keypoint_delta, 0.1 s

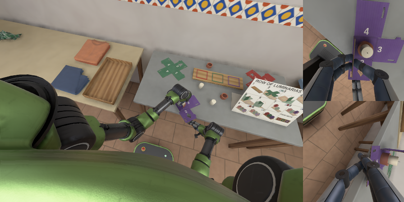R 326 914 238, -43 71 56, -43 -70 57, 0, tips 0 22 140, 12 19 157, -12 22 157. L 231 807 381, 0 100 0, 92 0 40, 0, tips 0 5 142, 12 -8 145, -12 -7 145. Base. Camera 908, 0 90 45, 100 0 0

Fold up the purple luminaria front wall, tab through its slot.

R498467506500499499500499499t500510493i500500499m500494499 L499504499501500499501500499t500480488i500518492m500517492 B500500500
